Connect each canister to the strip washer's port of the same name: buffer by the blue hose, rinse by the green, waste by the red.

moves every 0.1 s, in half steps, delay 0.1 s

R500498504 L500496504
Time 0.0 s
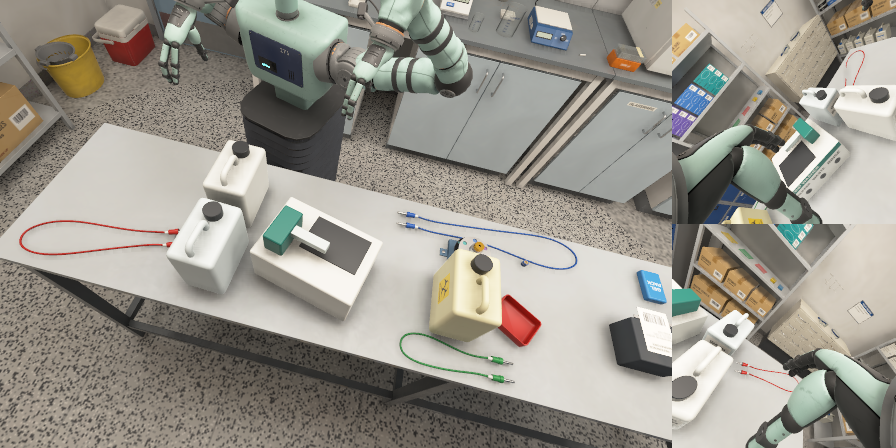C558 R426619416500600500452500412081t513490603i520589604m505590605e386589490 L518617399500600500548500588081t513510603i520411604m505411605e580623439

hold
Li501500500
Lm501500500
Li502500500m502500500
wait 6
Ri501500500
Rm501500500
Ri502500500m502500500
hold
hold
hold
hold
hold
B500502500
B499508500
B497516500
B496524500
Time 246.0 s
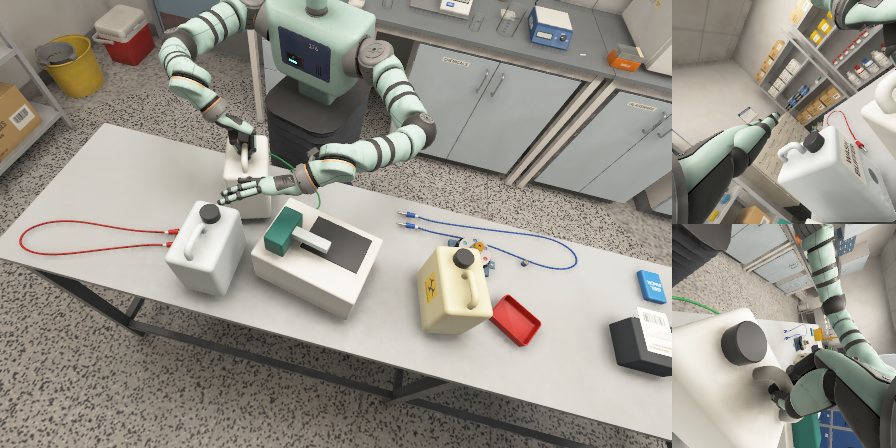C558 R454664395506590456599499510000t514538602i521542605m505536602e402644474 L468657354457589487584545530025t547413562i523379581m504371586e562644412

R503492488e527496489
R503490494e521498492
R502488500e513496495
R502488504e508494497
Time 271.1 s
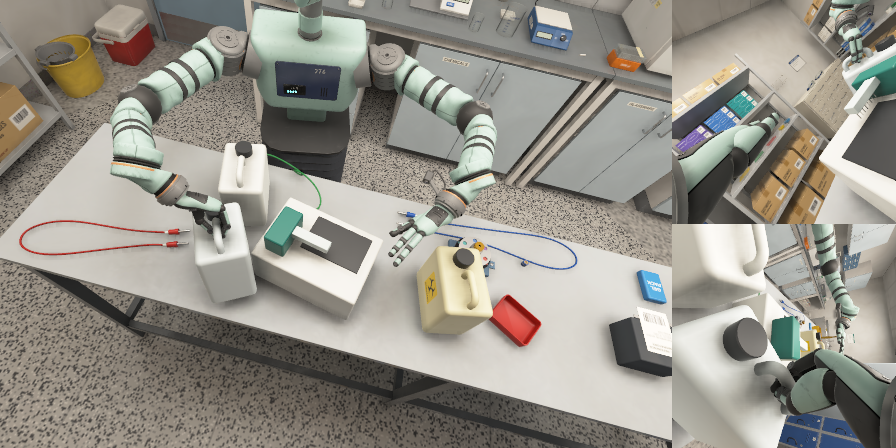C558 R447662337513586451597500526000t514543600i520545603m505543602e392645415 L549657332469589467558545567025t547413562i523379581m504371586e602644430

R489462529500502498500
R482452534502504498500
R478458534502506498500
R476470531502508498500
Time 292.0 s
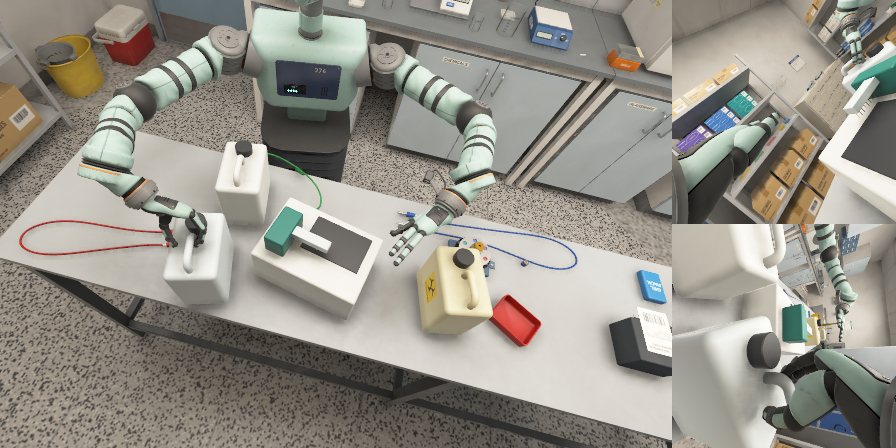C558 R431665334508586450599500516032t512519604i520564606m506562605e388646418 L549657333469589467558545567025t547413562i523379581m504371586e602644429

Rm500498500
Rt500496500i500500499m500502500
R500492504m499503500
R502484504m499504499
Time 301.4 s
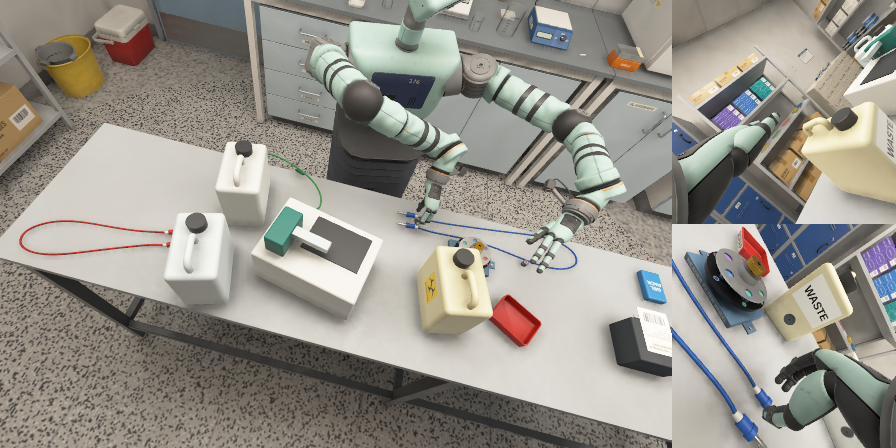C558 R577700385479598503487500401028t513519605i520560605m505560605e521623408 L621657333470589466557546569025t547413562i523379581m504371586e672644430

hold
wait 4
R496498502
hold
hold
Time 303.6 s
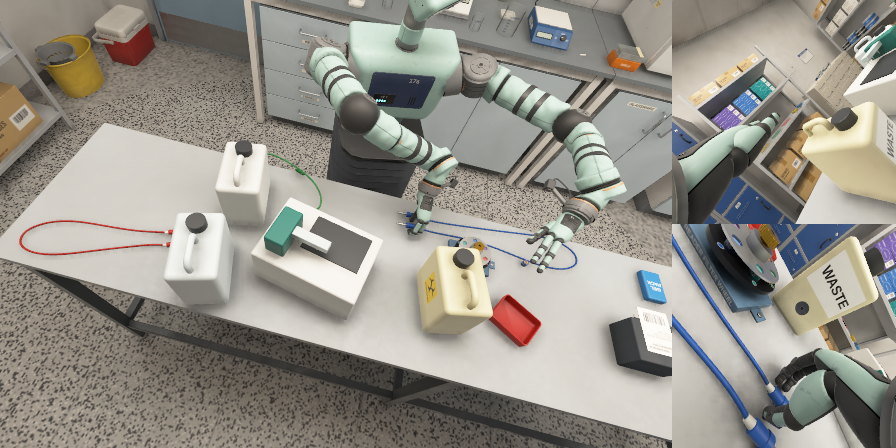C558 R574710382479598502487500401028t513519605i520559605m505560605e521630406 L621657333470589466557546569025t547413562i523379581m504371586e672644430

Rt500504500i500499501m500497500
Rt500506500i500497501m500495500
Rt500506500m500495500
Rt500505500i500496500m500495500
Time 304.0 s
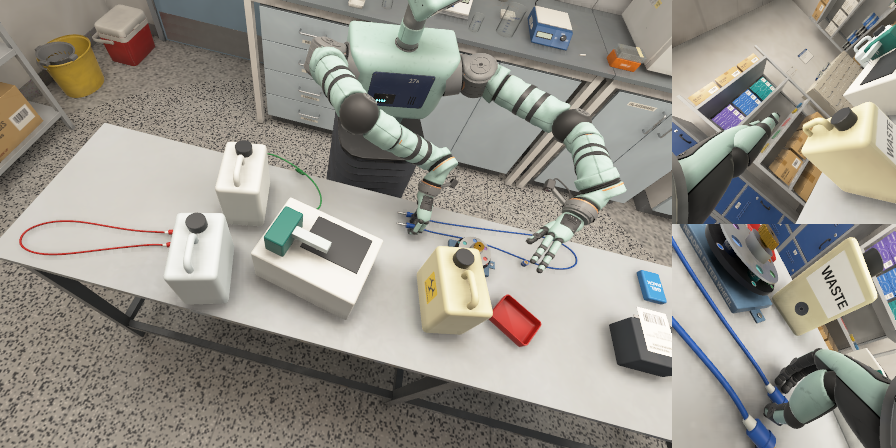C558 R575710382480598502487499401022t513523605i520558605m505556605e521631406 L621657333470589466557546569025t547413562i523379581m504371586e672644430

Rt500505500i500495500m500495500
Rt500505500m500495500
Rt500505500i501494500m500495500
Rt500500499i501494500m500500499
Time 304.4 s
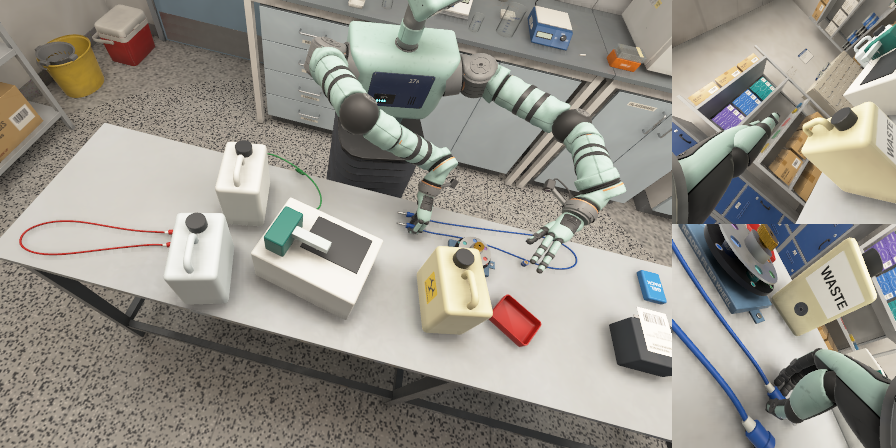C558 R575710382480598502487499401015t513527605i519557606m505552606e521630406 L621657333470589466557546569025t547413562i523379581m504371586e672644430

Ri500493499
Ri500491499
hold
Rt500499500i500491499
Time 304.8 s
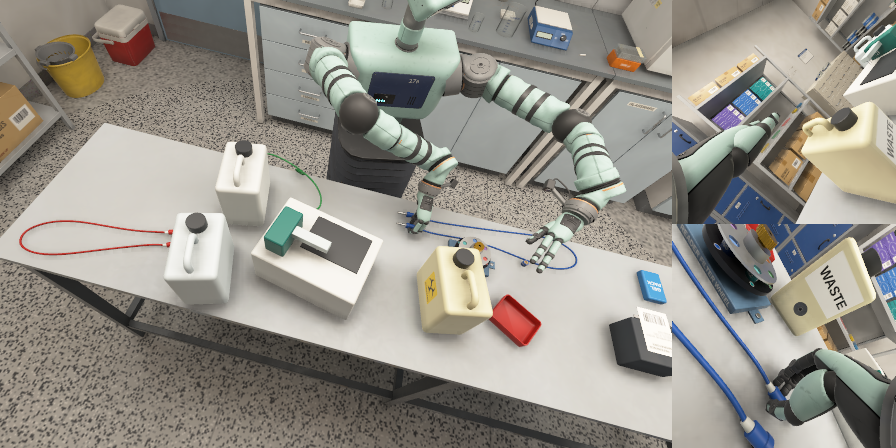C558 R574710381480598501487499401015t513526604i520555606m505553605e521630406 L621657333470589466557546569025t547413562i523379581m504371586e672644430

Ri500491499
Ri500491499
R497508508i499490498m500501500
Rt500502500i499493498m500499500
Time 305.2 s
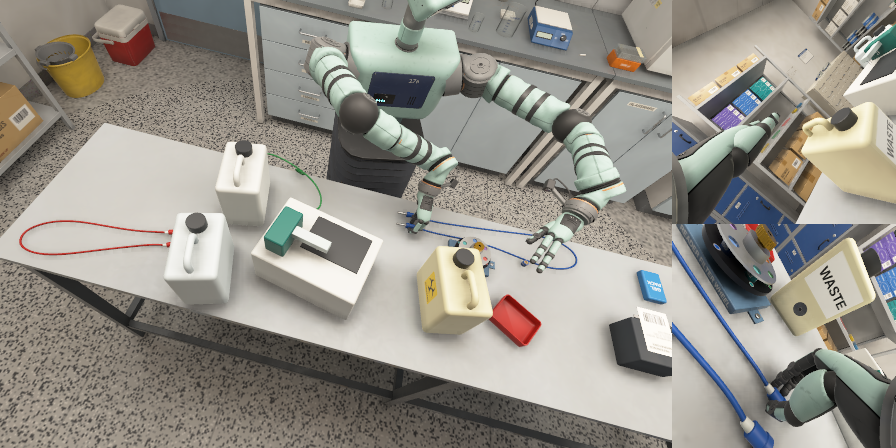C558 R574710381480598501487499401014t513525604i521551607m505552605e521630406 L621657333470589466557546569025t547413562i523379581m504371586e672644430

Rt501510498i498492497m500496499
Rt502518494i497489495m500493497
Rt502519493i497488495m500493497
R497508506502498500500i497487495m499492497
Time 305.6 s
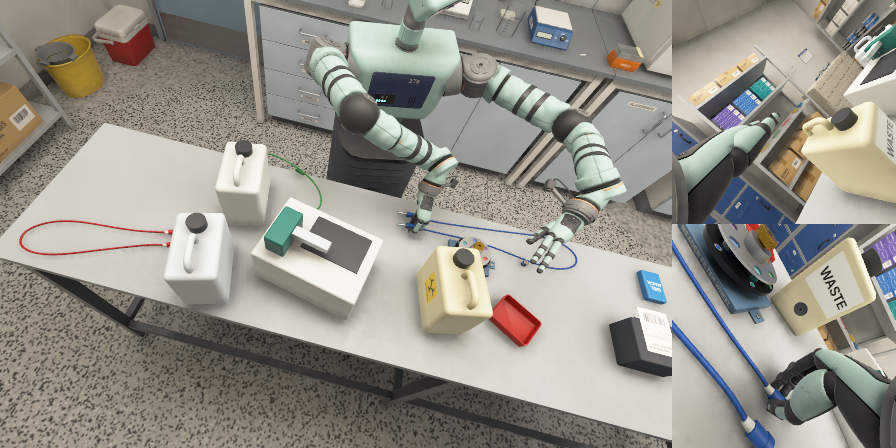C558 R575710382480598502487499401010t512528604i520549606m506551604e521630406 L621657333470589466557546569025t547413562i523379581m504371586e672644430

hold
hold
R495500506
R495492506502500500500
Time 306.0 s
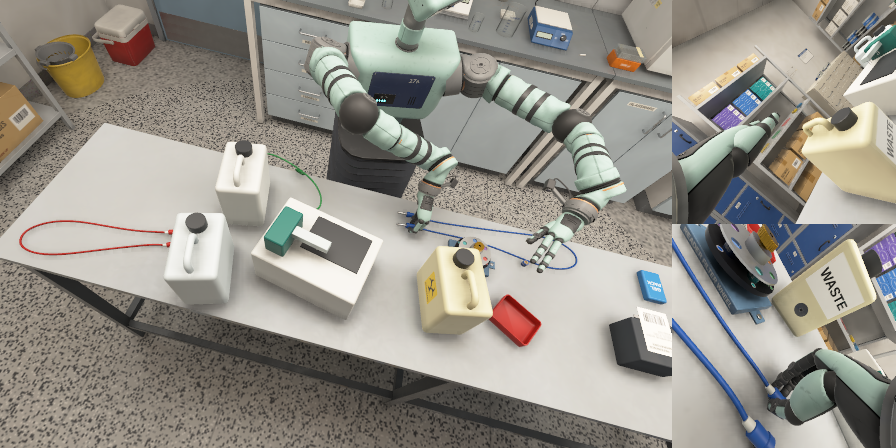C558 R575710382480598501488499401009t512528604i520550606m505551605e520630406 L621657333470589466557546569025t547413562i523379581m504371586e672644430

R494478503500500500500
R490466503498498500500t502512496i499490497m500495498
R481462504498496500500
R473464503500490500500
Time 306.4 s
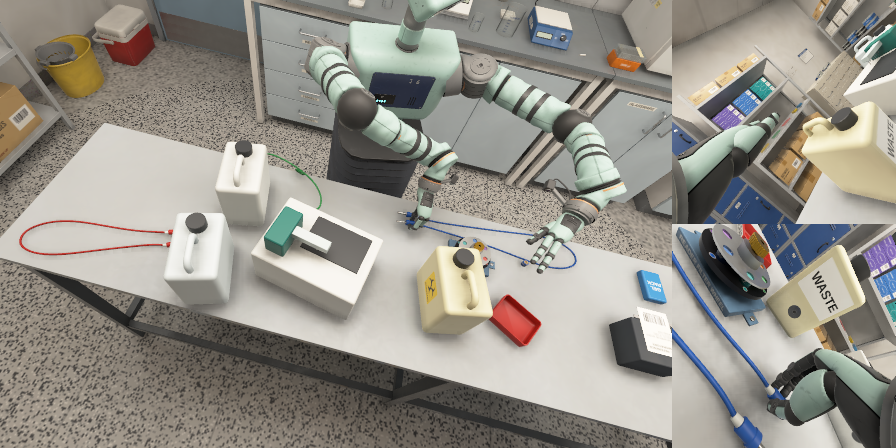C558 R573705382480598501489498401010t512527604i520549606m505550605e519627406 L621657333469589466557546569025t547413562i523379581m504371586e672644430

R470474503500480500500i498491497
R470484501500472500500
R470492497500468502500t502514496
R468496496500466502500t502513496
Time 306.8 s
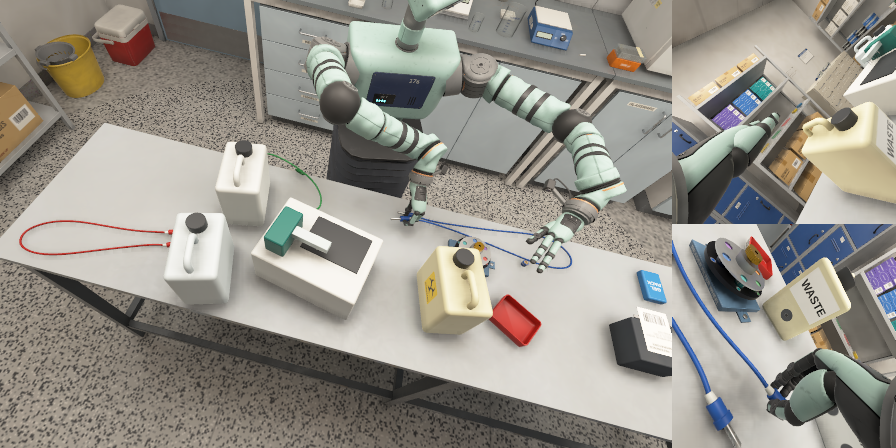C558 R567701382480598497506498400010t512527604i521548606m505550605e509624406 L621657333469589466557546569025t547413562i523379581m504371586e672644430

R470496499500466500500
R470496499502466500500t502514496
R468496498502464502500t502513496
R468494496500464502500
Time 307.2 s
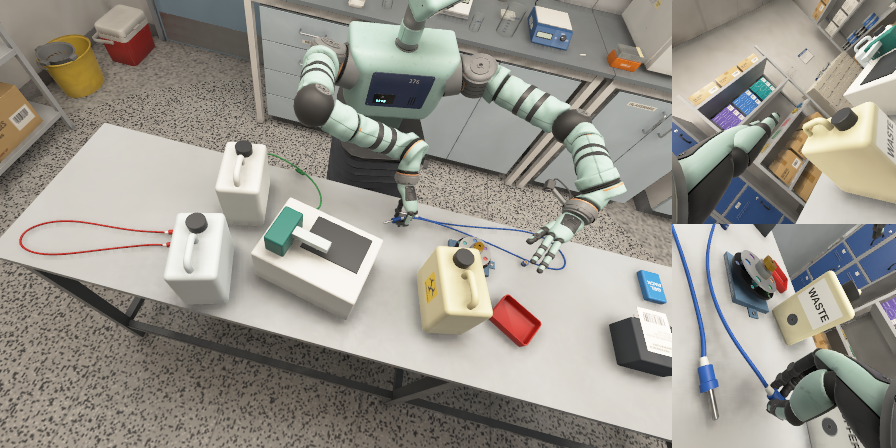C558 R561700380481598492532499405010t512527604i521548606m505550605e495626405 L621657333469589466557546569025t547413562i523379581m504371586e672644430

R468496496500466500500
R468496496500466500500
R470496499500466500500
R470496499500464500500
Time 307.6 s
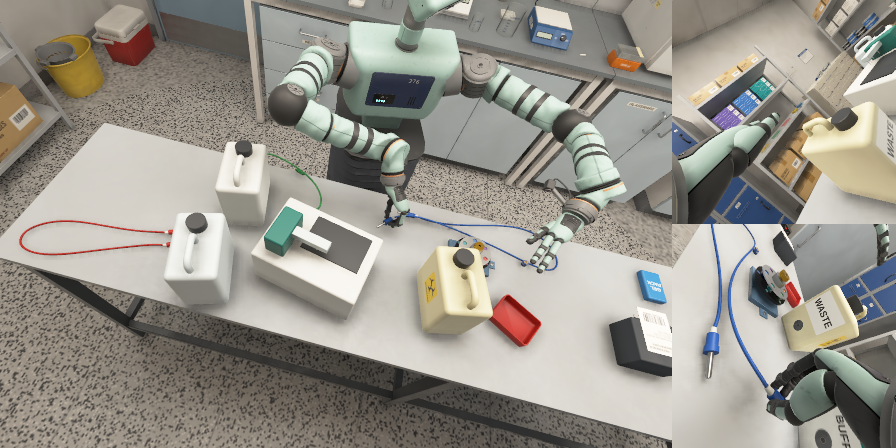C558 R554700379483598487557499418010t512527604i521548606m505550605e480629406 L621657333469589466557546569025t547413562i523379581m504371586e672644430

R468496496500464502500
R468496496500466502500
R468496494502466500500
R469496490502466500500
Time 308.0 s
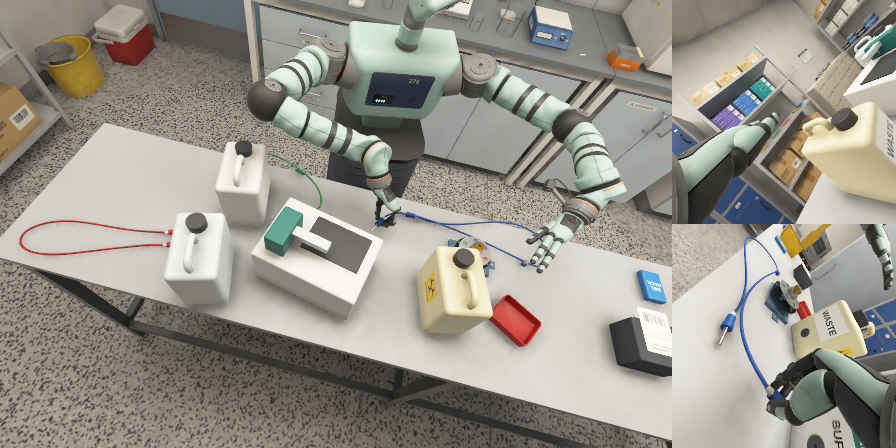C558 R548700378486597483577500436010t512527604i521548606m505550605e468630411 L621657333469589466557546569025t547413562i523379581m504371586e672644430

R470496484500468500500
R472498481500472500500
R480498486500480500500
R487496490498488500500
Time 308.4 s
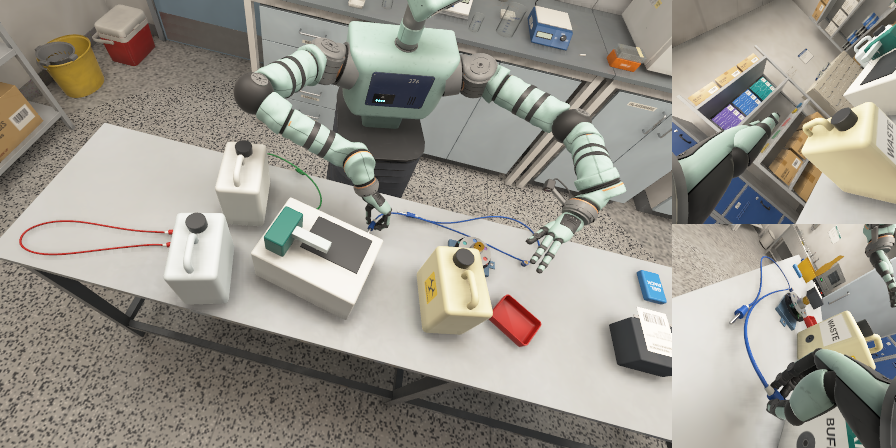C558 R542699374490598481589500455010t512527604i521548606m505550605e460630415 L621657333470589466557546569025t547413562i523379581m504371586e672644430

hold
R498498502500498500500
hold
hold
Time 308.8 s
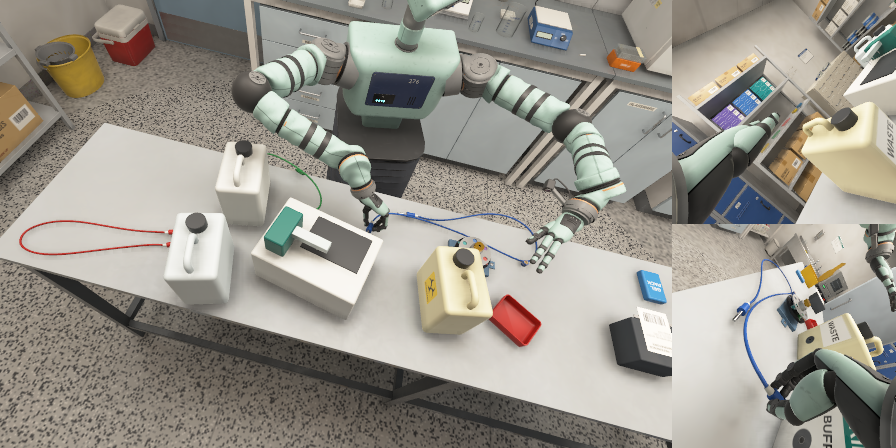C558 R540699373491598480591499458010t512527604i521548606m505550605e459630416 L621657333470589466557546569025t547413562i523379581m504371586e672644430

hold
hold
hold
R500498504
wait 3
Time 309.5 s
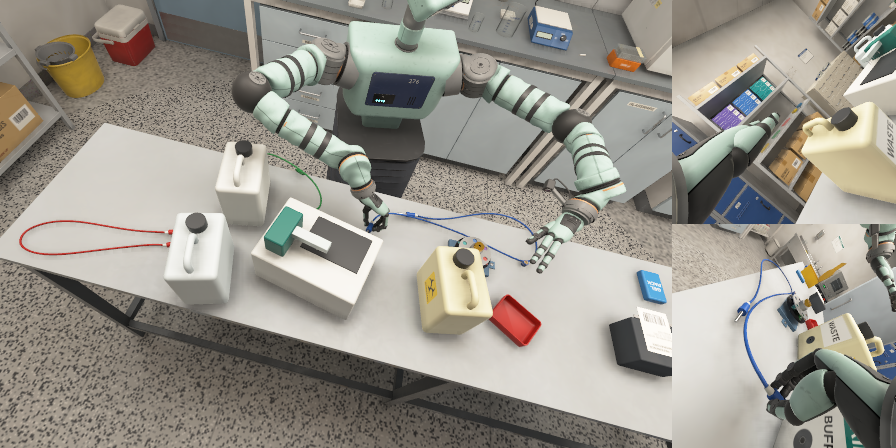C558 R541699373491598480591500458010t512527604i521548606m505550605e459630416 L621657333470589466557545569025t547413562i523379581m504371586e672644430

hold
hold
R494498495500504500500
R489498489500510500500
R487498486500512502500
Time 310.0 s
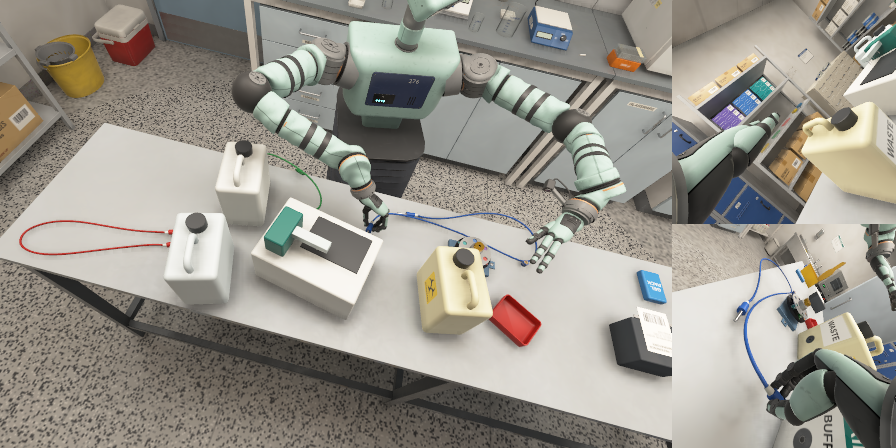C558 R540700373491598480590500457010t512527604i521548606m505550605e459630416 L621657333470589466557545569025t547413562i523379581m504371586e672644430

R489498487500508502500
R491498491500504500500
R494496495
hold
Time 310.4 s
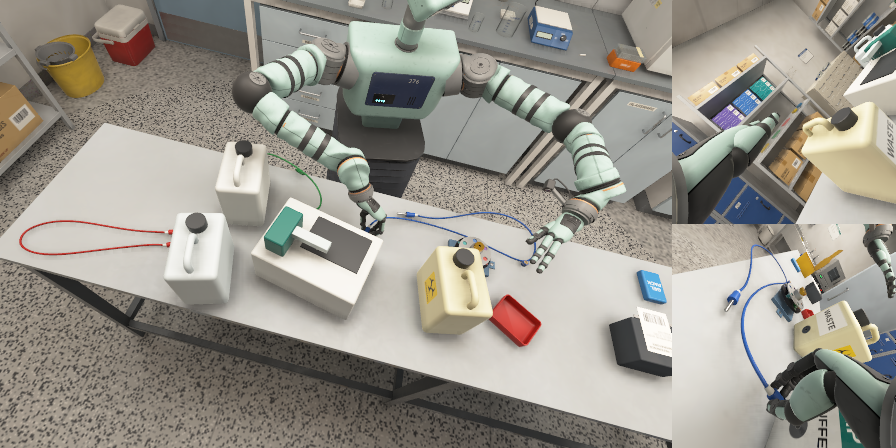C558 R538700369489598481587500451010t512527604i521548606m505550605e459630416 L621657333470589466557545569025t547413562i523379581m504371586e672644430

hold
hold
R498498502
R496498500
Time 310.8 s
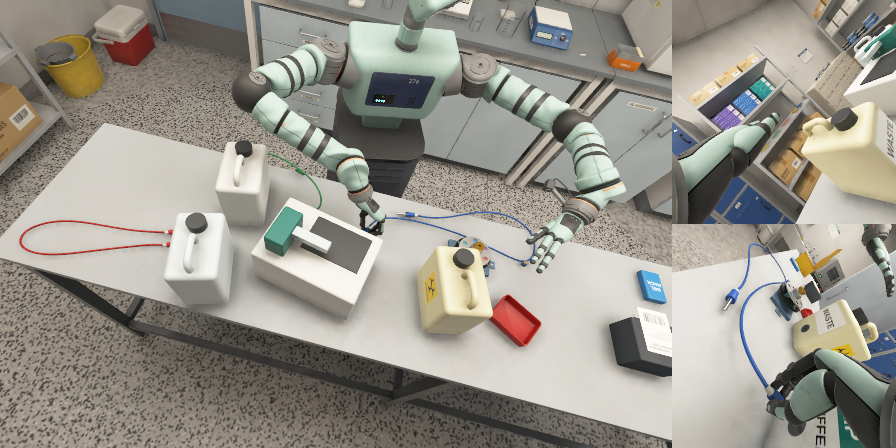C558 R538700369489598481587500451010t512527604i521548606m505550605e459630416 L621657333470589466557545569025t547413562i523379581m504371586e672644430

R496498500
R496498498
R496498496
R496498496t503514495i498492497
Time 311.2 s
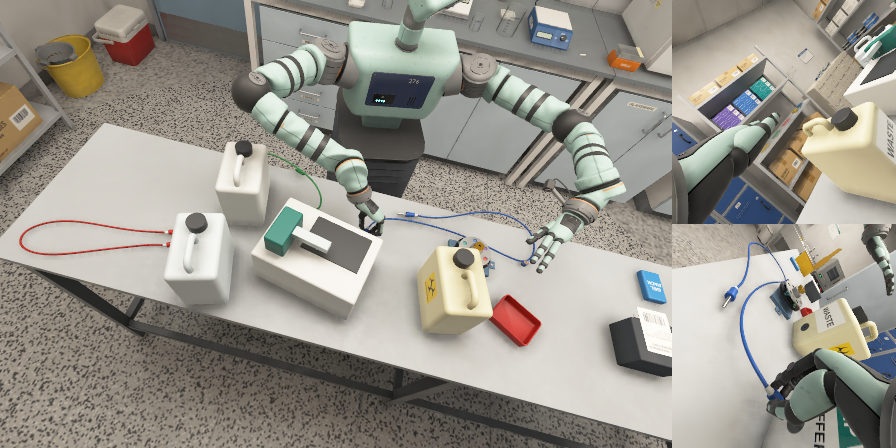C558 R537700368489598481587500451010t512527604i521548606m505550605e459630416 L621657333470589466557545569025t547413562i523379581m504371586e672644430

R496496498
R496496498
R496496496
R494498497
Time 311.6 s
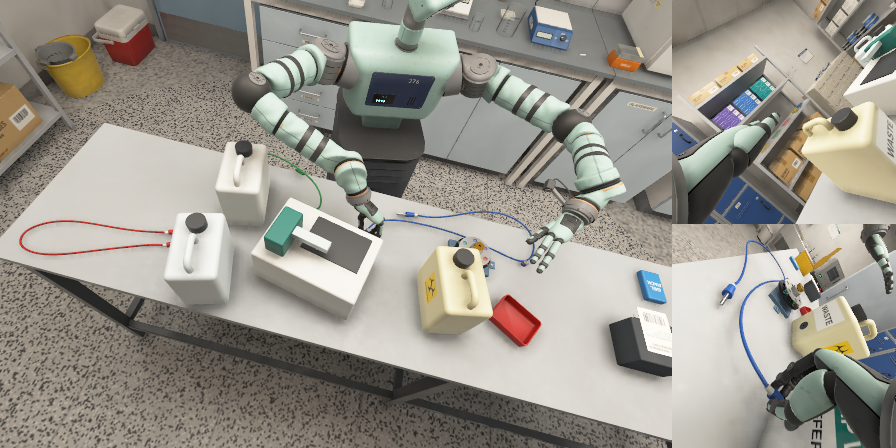C558 R537700367489598481587500451010t513527604i521549606m505551605e459630416 L621657333470589466557546569025t547413562i523379581m504371586e672644430

R494498499
R496498498
R498498496
R498498496m500494497
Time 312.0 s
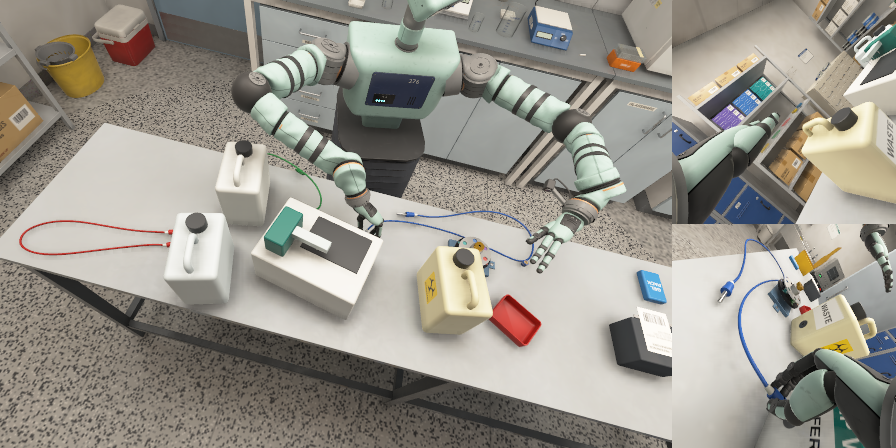C558 R536700366489598481587500451010t513528604i521549606m505551605e458631416 L621657333470589466557546569025t547413562i523379581m504371586e672644430

R497496494t502515495i498490497m500493497
R494494495t501517494i498489496m500492497
R493494495t501518493i497488496m499492496
R491498493
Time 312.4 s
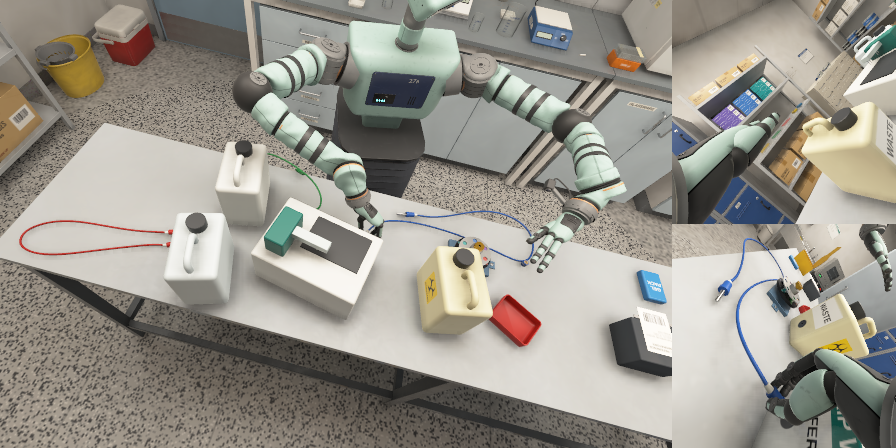C558 R536699365489598481587500452009t514528604i522549606m506550604e459631416 L621657333469589466557546569025t547413562i523379581m504371586e672644430

R491500493
hold
hold
R498498502
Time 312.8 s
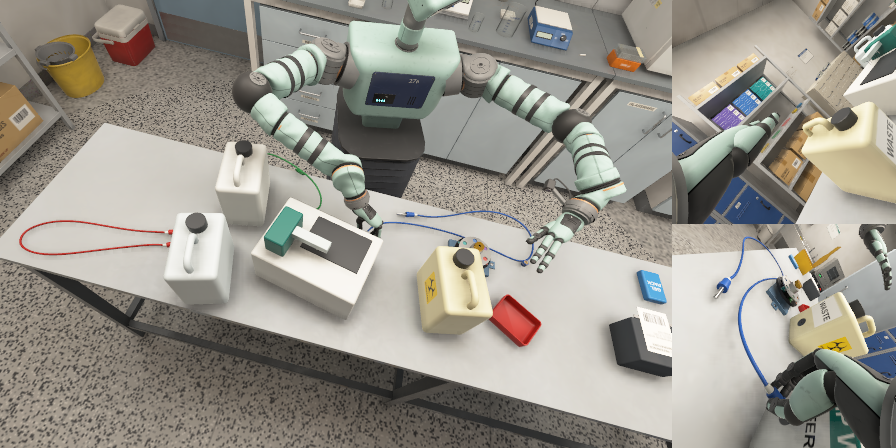C558 R535700364489598481588500452009t514528604i521549607m505550604e459631416 L621657333470589466557546569025t547413562i523379581m504371586e672644430

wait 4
R498498502
hold
L498496502
Rt501518493m500493497
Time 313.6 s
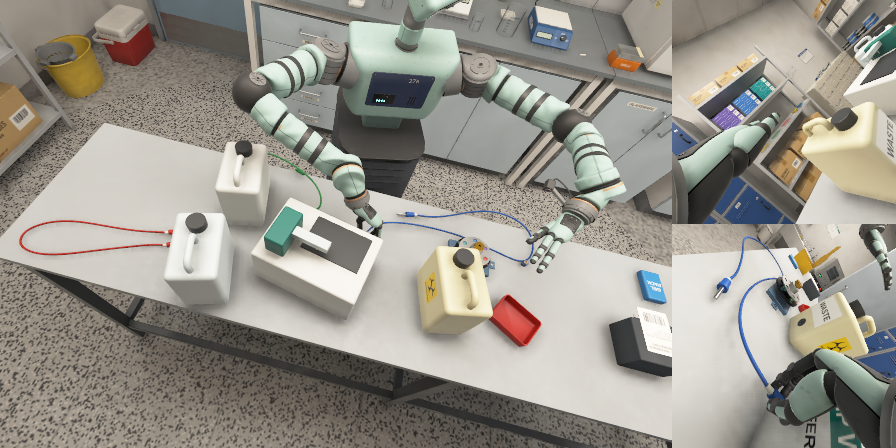C558 R535700364489598481587500451009t513528604i520549607m505550604e459631416 L621657333470589466557546569025t547413562i523379581m504371586e672644430

Rt500511497i499493498m500496499 L488496503
Rt500502500i500499500m500499500 L465498504502504496500
Rt500499500i500501500m500501500 L439498505505506494500
R498498502t500499500i499502500m500501500 L415498506507508493500
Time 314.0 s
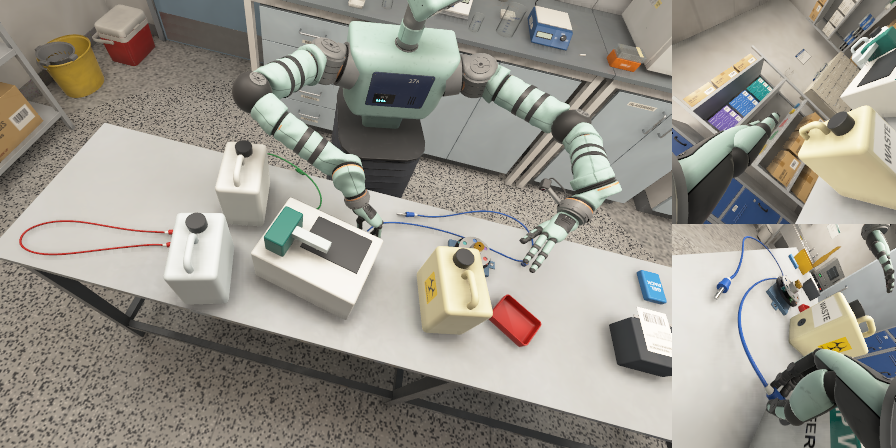C558 R535700364489598481587500451011t513526604i521550607m505551605e459631416 L616657333470590468559544568025t547413562i523379581m504371586e671644429

R498496502t500499499i499502499m500502499 L401498507507510491500
R498490500t500498500i499503500m500503500 L396496508507510491500
R498484502498498500500t500492500i500509499m500508500 L394498508507510491500
R499480506496494502500t500488500i500514499m500513501 L394498508507512491500e432480458
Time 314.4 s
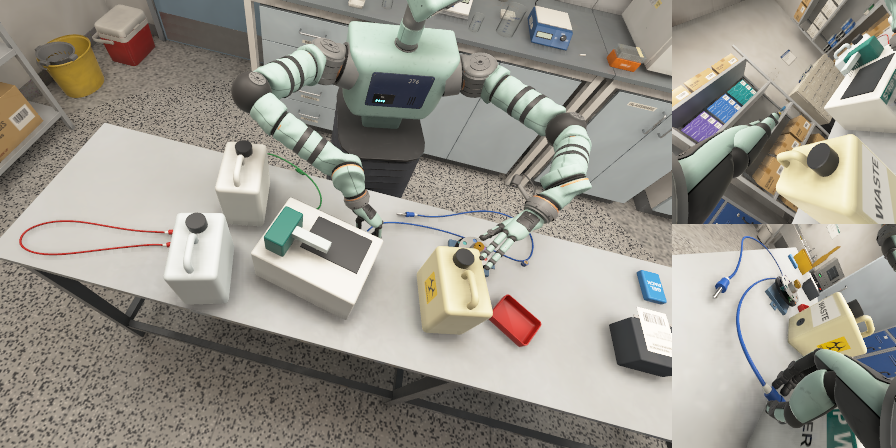C558 R535698364489597481587500452016t513525604i520553606m505554604e459630416 L595657334475593475566536566025t547413562i523379581m504371586e662641421

R501482510494488501500 L396498508507512491500
R501484512490480503500t500494500 L396498508507510493500
R499488512487476505500 L398506508507510493500
R499490512485474504500 L407522507507508493500
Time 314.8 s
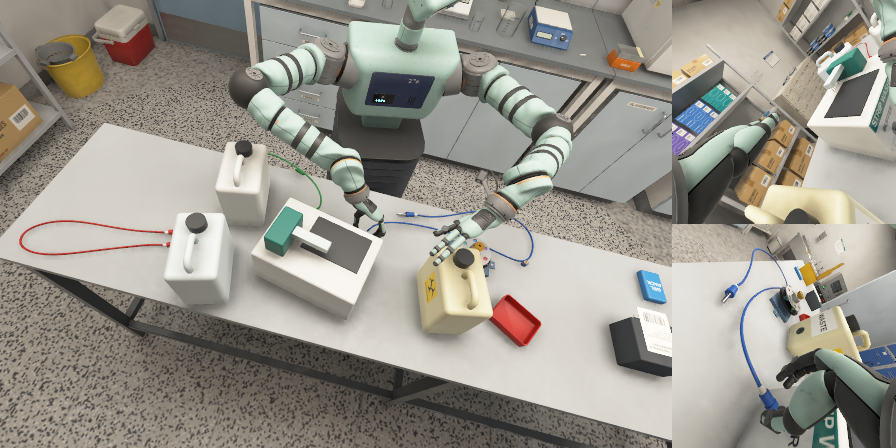C558 R535695365490596473593499462039t513514604i520565605m505565605e457629418 L572658336479596483574527562025t547413562i523379581m504371586e647637413

R500490514485474504500 L417538507505508493500
R501490512485476504500 L427556508503506494500
R501492510487480505500 L433566506502504496500
R501494508494486503500 L441566505502504496500
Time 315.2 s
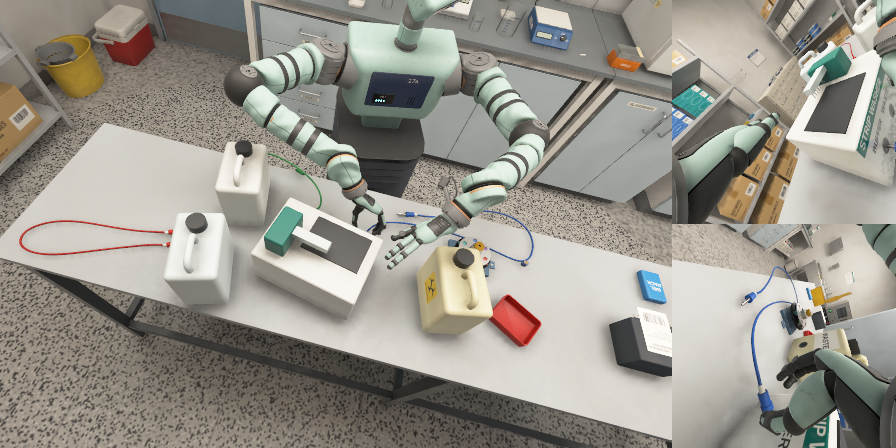C558 R535694367493592461598499480040t512513604i520566605m505566605e454629420 L553669337484598488579520559025t547413562i523379581m504371586e631639408

R502496504496492502500 L453554507500504496500e453522493
R502496502498498500500 L469534507500504498500
L483518504
hold
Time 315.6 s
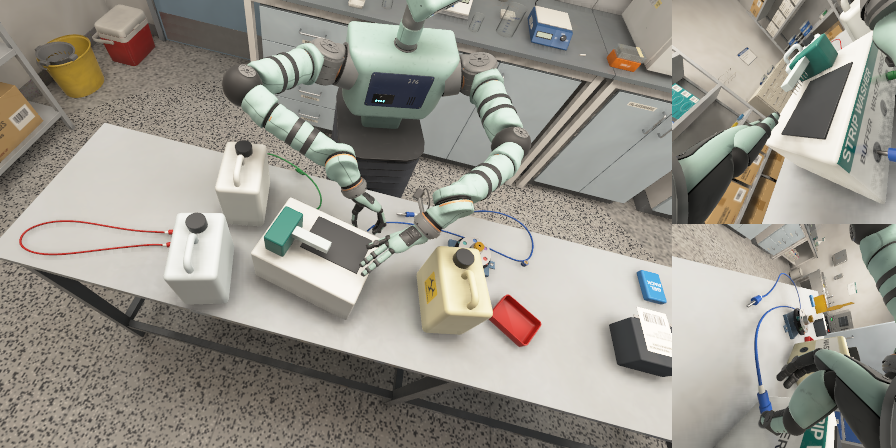C558 R535693367494591458599500485040t512513604i520566605m505566605e453629420 L544680338486599490581517556025t547413562i523379581m504371586e622644406

L502498504
hold
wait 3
R504498502 L504496502
L506496503
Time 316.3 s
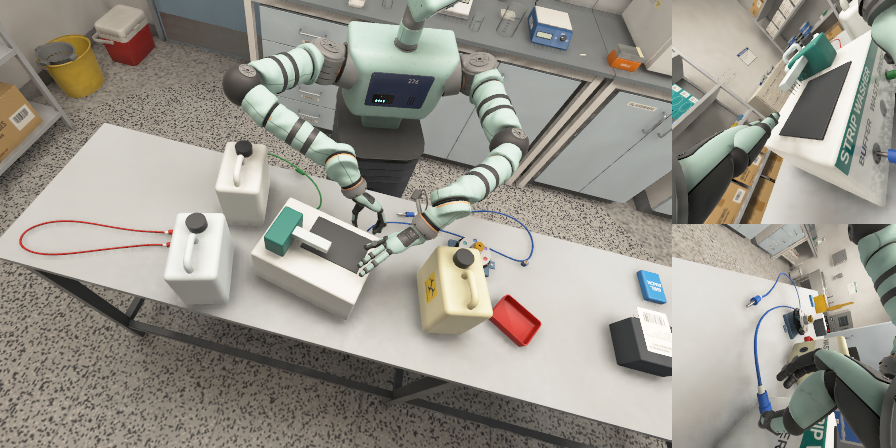C558 R535693367494591458599500485040t512513604i520566605m505566605e453629420 L543681338486598490581518556025t547413562i523379581m504371586e621645406

hold
R502496502
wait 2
Rt500498501i499502501m500498499
Rt500492501i498509501m499487493
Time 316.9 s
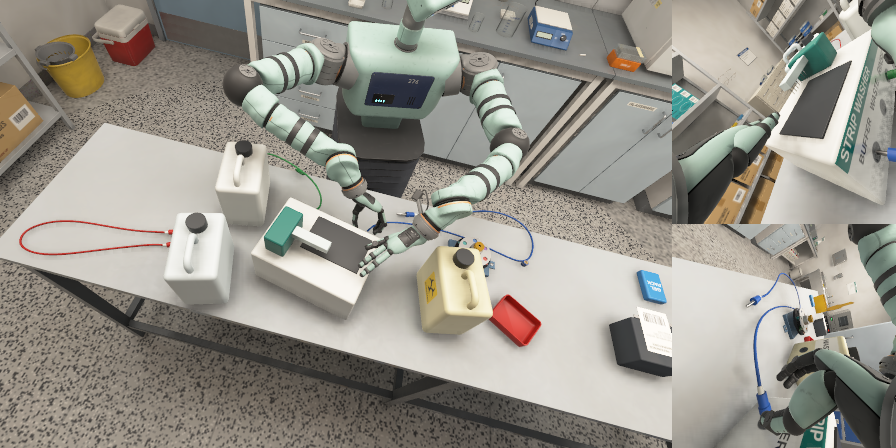C558 R535693367494591458599500485040t512513604i520566605m505566605e454629420 L544680338486598490581518556025t547413562i523379581m504371586e621645406

Rt500484501i495517500m499474478
Rt500480499i494519498m500474465
Rt500484497i495514497m501484469
Rt500491498m501497482
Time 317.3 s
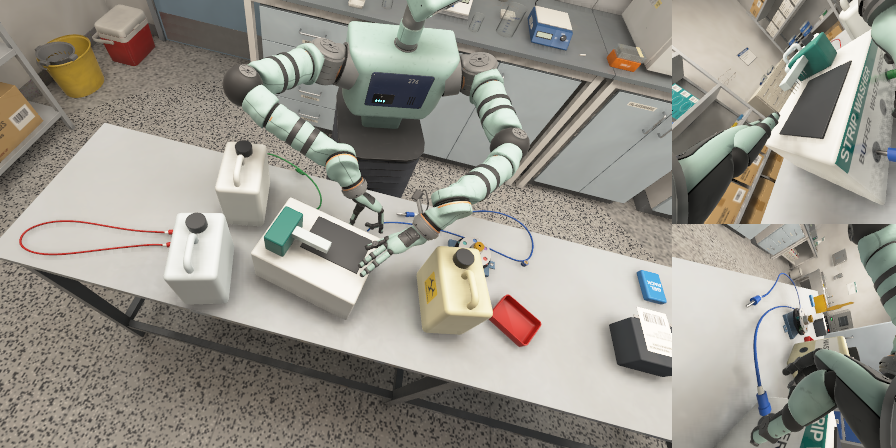C558 R535693367494591458599500485053t512496605i515585605m504538577e454629420 L544680338486598490581518556025t547413562i523379581m504371586e621645406

Rm501499493
Rm500500495
hold
hold
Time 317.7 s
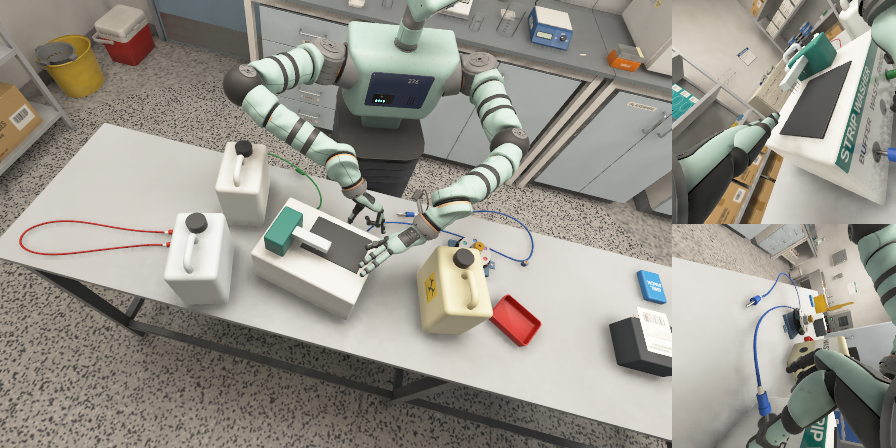C558 R535693367494591458599500485060t512490603i513589604m505537564e454629420 L544680338486598490581518556025t547413562i523379581m504371586e621645406

hold
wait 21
R504504504500508500500t501504501i500497501 L502504504
R505514507500518502500t501511501i500488502 L502512504
R507518507500524502500t500515501i500483502 L502516504
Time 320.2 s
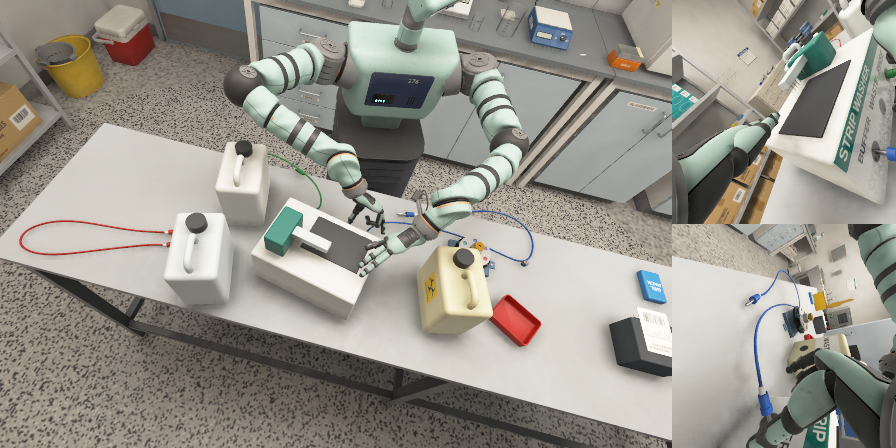C558 R535694367492591459598500481057t513492604i513587604m505537562e454630420 L544682338486598490581518556025t547413562i523379581m504371586e621645406

R507518505500524500500t500513500i500486500 L504518504
R506516505498516500500t500511500i500489500 L504520504
R504512504498508500500t500512500i500489500 L502518504
R502508504t500513500i500488500 L500514504
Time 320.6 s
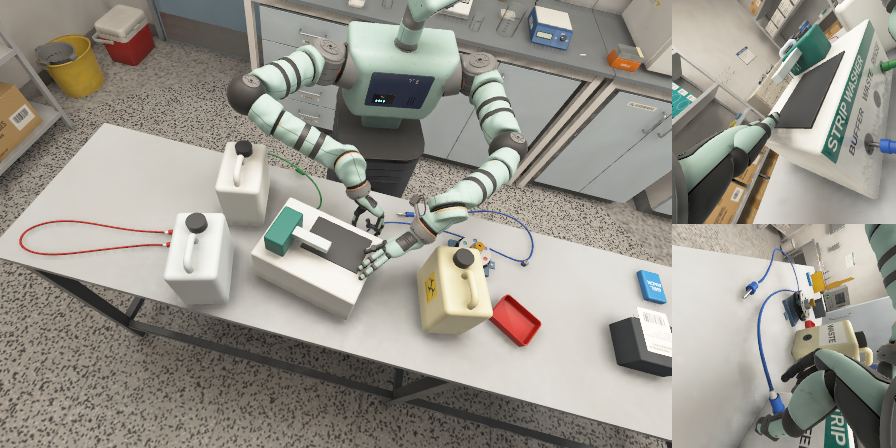C558 R536699368486591460594500467032t513508605i513569605m505537562e456633418 L544686338486598490581518556025t547413562i523379581m504371586e622648406

R500504502t500511500i500488500 L502508504
Rt500509500i500494500 L502504504i500501501m500500499
Rt500502500i500496500 Li500502502
R502498502t500503500 L502502502502500498500i500502503m500501501
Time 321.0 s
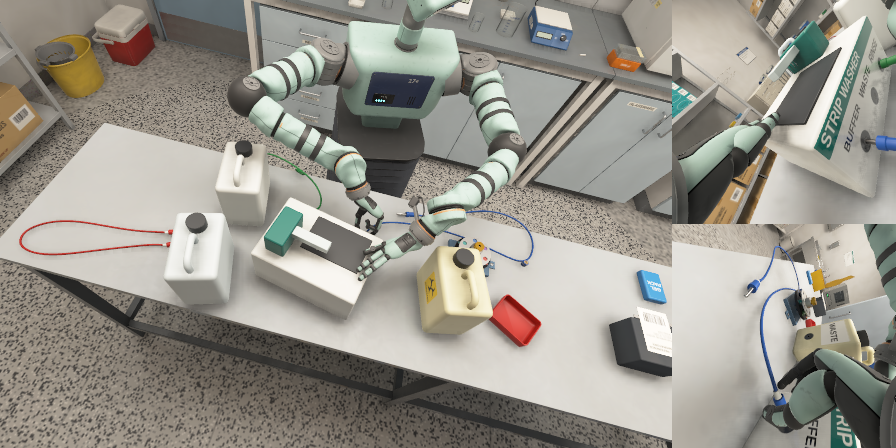C558 R536700368486591460594500466014t513520605i513557606m505537562e456635417 L544688338485598489581518556026t547413562i523378579m504370584e622649406

Rt500506498i501491498
Rt500502500i500499500 Li500503504
R500498502t500508498i500492498m500500499 Li500503503m500502503
Rt500499501i499503501m500500501 L500500502i500503503m500503504
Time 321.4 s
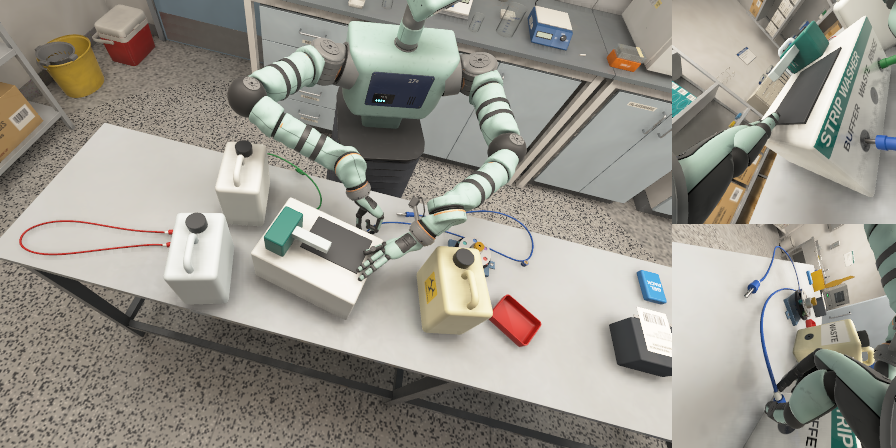C558 R536700368486590460594500466008t513524604i514553605m505537562e456635417 L544688338485598490581518556027t547413562i523377579m504369583e622649406

Rm500500501 Li500504504
Ri500505501m500500501 Li500504505
Ri500502500 Lm500503504
R500498500
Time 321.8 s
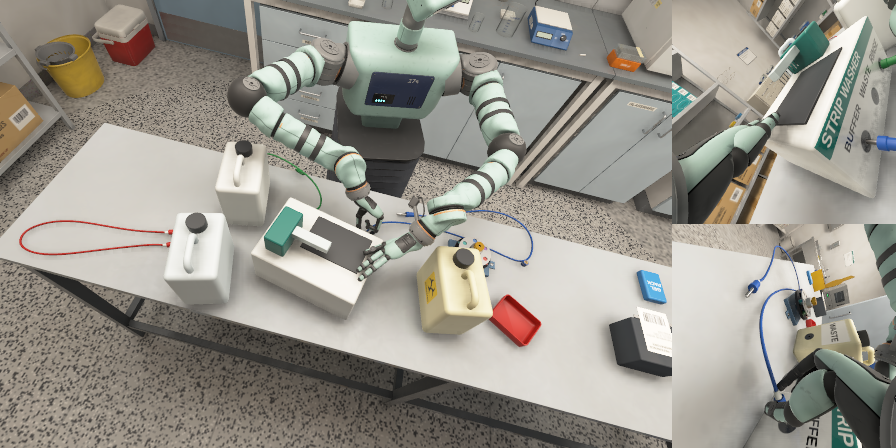C558 R536700368486591460594500466010t513524605i513555606m505537563e456635417 L544688338485598490581519556026t547413562i523378579m504370584e622649406

Li499505506m500504504
Lm500505505
hold
Rt500501500i500499500 L502506504m500503502
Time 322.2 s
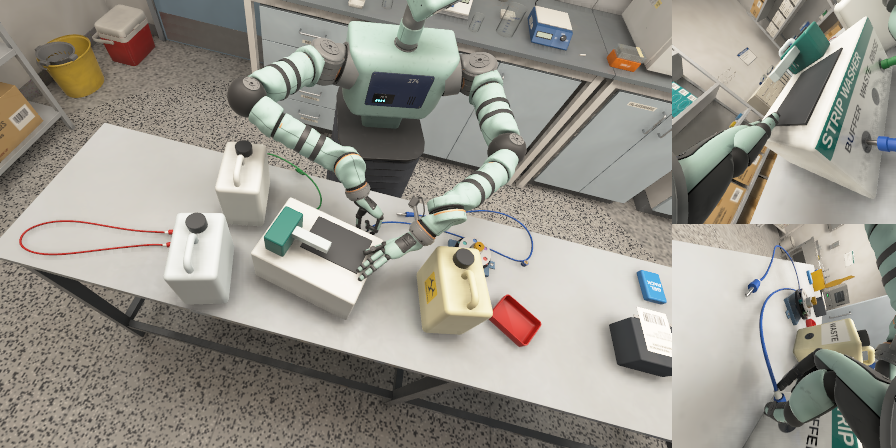C558 R536700368486590460594500466010t513523605i513555605m505537563e456635417 L544688338484598489581519556025t547413562i522379581m504371586e622649406

R500498502 L502512504m500503502
Rt500506500i500495500 L502514502i500505505
Rt500506500 Li501505506
Rt500506500i500495500 Li501506507
